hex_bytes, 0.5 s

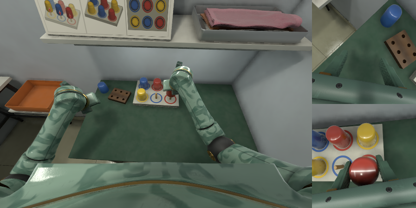R 86 488 406, -4 87 50, 100 -1 10, 52. L -331 485 298, -24 87 44, 87 -1 49, 70. Base. Head 0 58. Camera 604, 0 85 53, 100 0 0

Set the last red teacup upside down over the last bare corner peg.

7D680A8638008008009248008008008008008005C4800800800800800
